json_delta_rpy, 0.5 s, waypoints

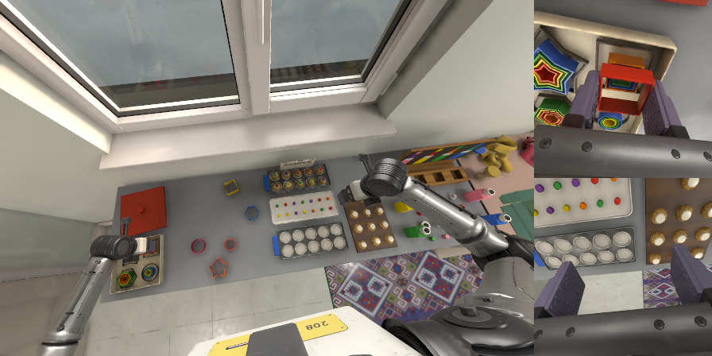R 320 -340 236, 0 0 -100, 0 -100 0, 94. L 318 461 56, 0 1 -100, -2 -100 -1, 47. Head -12 69. Camera 215 -11 840, 36 -7 -93, -20 -98 0

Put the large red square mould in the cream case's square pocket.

{"right": {"position": {"x": 0.0, "y": -0.1, "z": 0.0}, "rotation": {"roll": 0.0, "pitch": 0.0, "yaw": -0.1}}, "left": {"position": {"x": 0.1, "y": 0.0, "z": -27.1}, "grip": 0.47}, "head": {"pan": -0.1, "tilt": 0.0}}
